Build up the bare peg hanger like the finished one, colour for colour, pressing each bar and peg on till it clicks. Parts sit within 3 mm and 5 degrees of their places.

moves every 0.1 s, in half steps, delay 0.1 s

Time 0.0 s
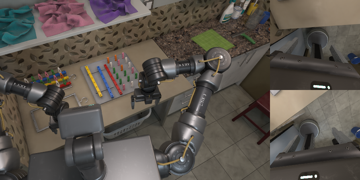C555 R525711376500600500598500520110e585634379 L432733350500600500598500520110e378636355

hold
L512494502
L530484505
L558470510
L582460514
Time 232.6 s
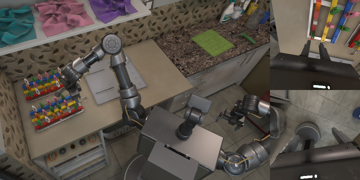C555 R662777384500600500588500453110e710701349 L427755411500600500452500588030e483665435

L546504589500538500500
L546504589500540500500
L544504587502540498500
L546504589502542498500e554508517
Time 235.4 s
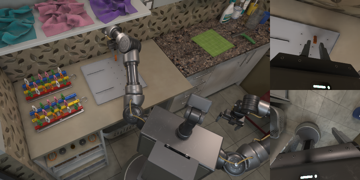C555 R662777384500600500588500453110e710701349 L480762518500600500589500545030e505687458

L500568500
L500544502
L498522500
L498508498
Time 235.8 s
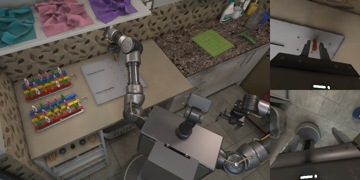C555 R662777385500600500588500453110e710701349 L480773518500600500589500545030e508693461

L500502498
hold
hold
L500498500500500500470
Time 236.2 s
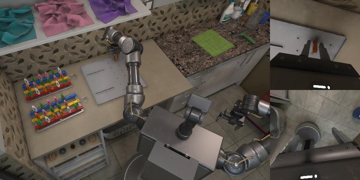C555 R662777384500600500588500453110e710701349 L480775518500600500589500546030e508694461

hold
hold
hold
L500498500
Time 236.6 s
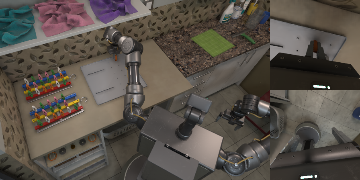C555 R662777384500600500588500453110e710701349 L480775518500600500589500546011e508694461

L500490500
L498480498
L490472486
L481472469500498500500
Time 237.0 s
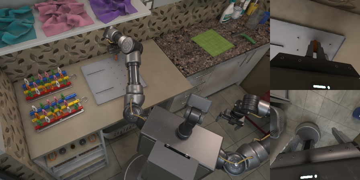C555 R662777384500600500588500453110e710701349 L479773518500600500589500545011e508693461

L469478447500486500500
L458488431498472500500e518464482
L452494423498464500500
L450496421498462500500
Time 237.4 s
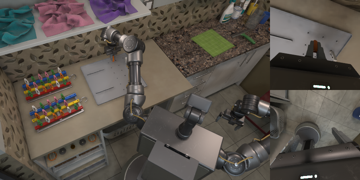C555 R662777384500600500588500453110e710701349 L475769510500600501586500551011e511687458

L450496421500460500500
L450496423500460500500
L450496421500460500500
L450496421498460500500e486478486
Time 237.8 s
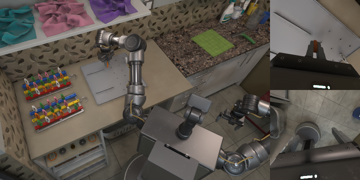C555 R662777384500600500588500453110e710701349 L464768492500600501567499575011e512682455

L450494421498460500500e480476483
L450494421498462500500
L450496421500462500500
L450496423500460500500
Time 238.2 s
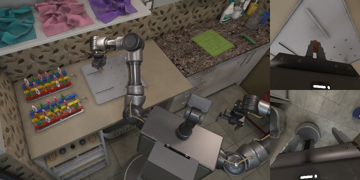C555 R662777384500600500588500453110e710701349 L454767476500600500544500590011e509677452

L450496423498460500500
L450496421498460500500
L450496421498460500500e460484483
L450496421500460502500e456484481
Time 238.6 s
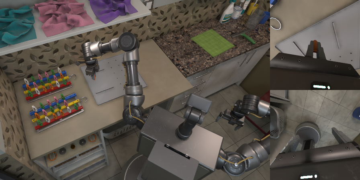C555 R662777384500600500588500453110e710701349 L444766460501600500517500599011e502675450

L450496421500462500500
L450496421500462500500
L450496423498460500500
L450496423498460500500
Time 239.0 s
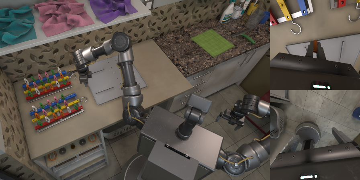C555 R662777384500600500588500453110e710701349 L435765446500600501493499600011e493672446

L450496421498460500500
L450496421500462500500e445490469
L452496423500462502500e445490465
L454498429500464502500
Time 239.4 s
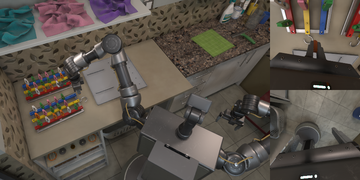C555 R662777384500600500588500453110e710701349 L424765428501600500463500593011e481671440

L465508447500478500500
L477518465
L488516484
L496506494498500502500
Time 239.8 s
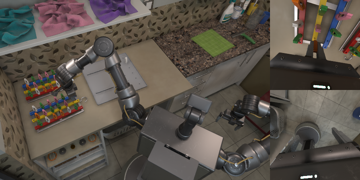C555 R662777384500600500588500453110e710701349 L417766417501600501448500585011e472671435

hold
hold
hold
L500506500
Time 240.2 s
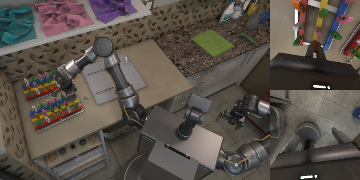C555 R662777384500600500588500453110e710701349 L417767416500600500448500585011e472672436

L500512500
L502520500
L502524500
L502530500
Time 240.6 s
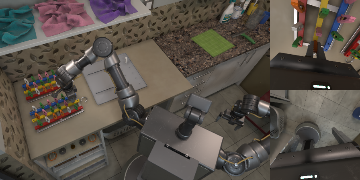C555 R662777384500600500588500453110e710701349 L417768416500600500448500585011e471673436

L500536500
L500534500
L500524500
L500510500
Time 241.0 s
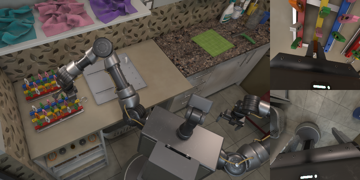C555 R662778384500600500588500453110e710701349 L417770416498600500448499585011e470674437

L500498500
L500494500
hold
hold
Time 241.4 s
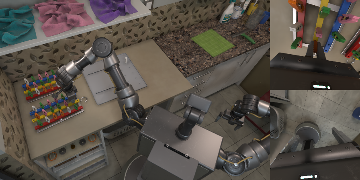C555 R661777384500600500588500453110e710701349 L417770416500600500448500585011e471674437

hold
hold
L502500500
L502502500500500500519
hold
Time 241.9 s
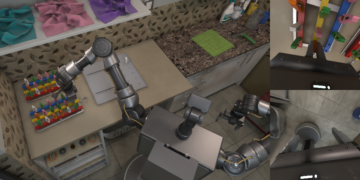C555 R662777384500600500588500453110e710701349 L417770416500600500448500585011e471673437

hold
hold
hold
hold
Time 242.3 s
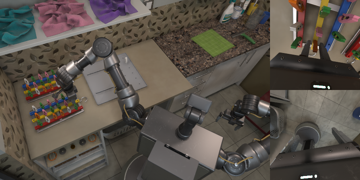C555 R662777384500600500588500453110e710701349 L417770416500600500448500585030e471674437

L500496500
L500470500
L500442500
L504428502
L512434510
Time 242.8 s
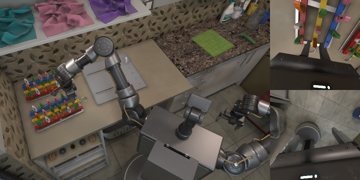C555 R662777384500600500588500453110e710701349 L417763416500600500448500585030e473671435

L527456531500508500500e544472495
L545482553500516498500
L560500570500528498500
L566504574500536500500
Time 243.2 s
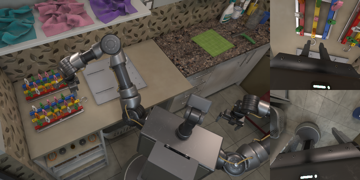C555 R662777384500600500588500453110e710701349 L423755424500600500454500589030e481665435

L568506576500540500500
L568504576500540500500
L566504574502540500500
L568504576502540500500
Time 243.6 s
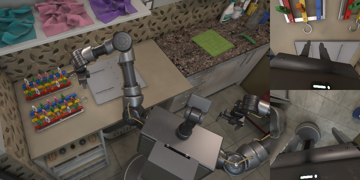C555 R662777384500600500588500453110e710701349 L437756439500600500480500598030e496667442

L566504574500540498500e562506514
L566504576500540498500e558506510
L566504574500540500500e556508509
L566504574500540500500
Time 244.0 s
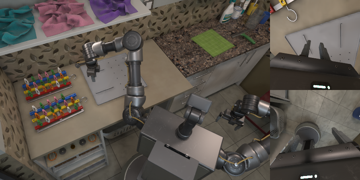C555 R662777384500600500588500453110e710701349 L450757454500600500508500600030e509669446

L568504576500540500500
L566504576502540498500
L566504576502540498500
L566506574502540500500
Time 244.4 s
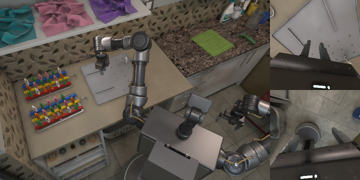C555 R662777384500600500588500453110e710701349 L463758470500600500536500593030e520672448

L566506574500538500500
L566504576500540500500e524512505
L566504576500540500500
L566504574502540498500
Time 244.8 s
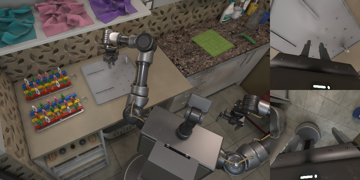C555 R662777384500600500588500453110e710701349 L477759485500600499560501580030e526676450

L566504574502540498500e502504502
L566504576502540500500e496502502
L564504574502538500500
L564504572500536500500
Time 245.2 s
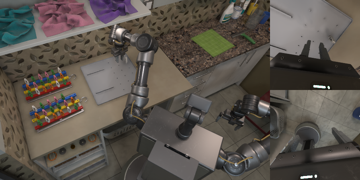C555 R662777384500600500588500453110e710701349 L490760501500600500580500560030e528677451

L552510561500528500500
L539514545500516498500
L519510523502506498500
L508504508
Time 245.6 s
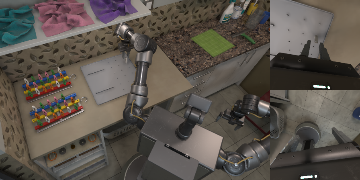C555 R662777384500600500588500453110e710701349 L499762512500600499589500546030e526682454

hold
hold
hold
L498532500
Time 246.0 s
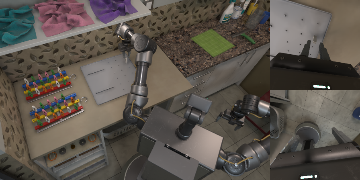C555 R662777384500600500588500453110e710701349 L500762512500600500589500546030e526683455

L498562500
L500566500
L500544500
L500522498
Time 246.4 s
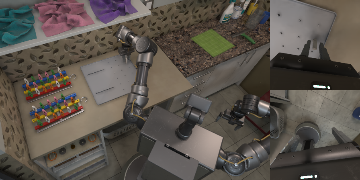C555 R662777384500600500588500453110e710701349 L500773513500600500589500546030e528688457

L498508498
L500502500
hold
L500500500500500500470
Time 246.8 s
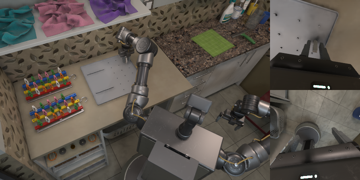C555 R662777384500600500588500453110e710701349 L500775512500600500589500546030e529690458

hold
hold
hold
hold
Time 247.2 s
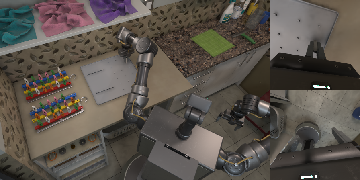C555 R662777384500600500588500453110e710701349 L500775512500600500589500546011e529690458

hold
L500498500
L500490500
L498480498
L488472490e494476490
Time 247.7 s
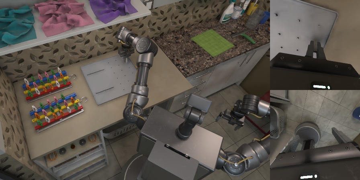C555 R662777384500600500588500453110e710701349 L500774512500600500589500546011e529690458

L475472475500498500500e494472488
L455480457498486500500e496472486
L439490442498472500500e496478488
L430494436500464500500e492478488
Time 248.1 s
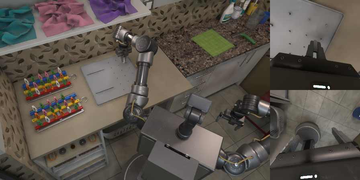C555 R662777384500600500588500453110e710701349 L495769508500600500587499549011e528685456

L426494434500462500500e488480490
L428494434498462502500e482482492
L428496434498460502500e476482493
L428496434498460500500
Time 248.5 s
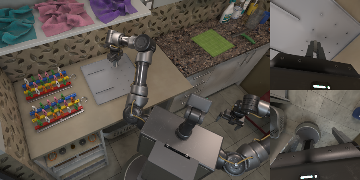C555 R662777384500600500588500453110e710701349 L479768493500600500570500572011e526681453

L428496434500460500500
L430496434500460500500
L430496434500460500500
L430496436500460500500
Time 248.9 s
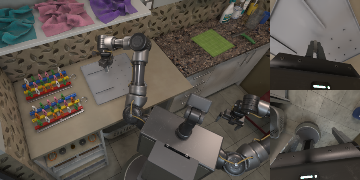C555 R662777384500600500588500453110e710701349 L466767481500600500550500587011e519677452

L428496436498460502500e450486491
L428496434498460502500
L430494434500462500500
L430496434500462500500
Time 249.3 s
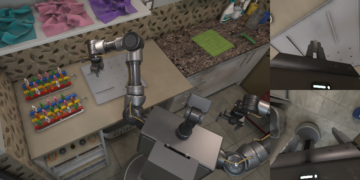C555 R662777384500600500588500453110e710701349 L452766468500600500524500597011e509675450

L430496436500460500500
L428496434498460500500
L428496434500460500500
L428496436500460502500e435490474
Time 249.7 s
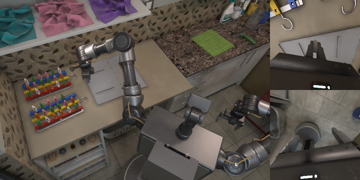C555 R662777384500600500588500453110e710701349 L438766454500600500496500600011e497673447

L430496434500460502500
L430494434498462500500
L430494436498462500500
L430496438500462500500
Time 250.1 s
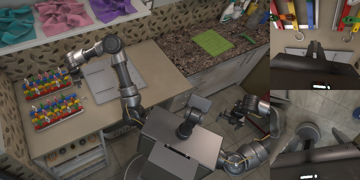C555 R662777384500600500588500453110e710701349 L422764439501600500466500594011e483671442

L434500440500464502500
L451510455500478502500
L469518471
L486514488
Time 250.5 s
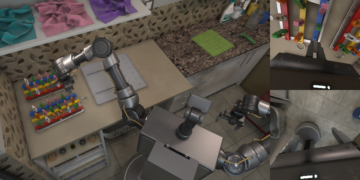C555 R661777384500600500588500453110e710701349 L411765429500600500448500585011e471672435

L496506496500500500500
hold
hold
hold
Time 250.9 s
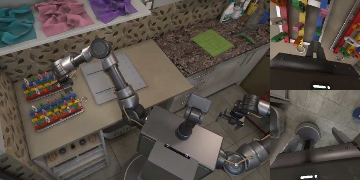C555 R662777384500600500588500453110e710701349 L409767428500600500447500585011e469673435

L500504500
L500510500
L500518500
L500526500
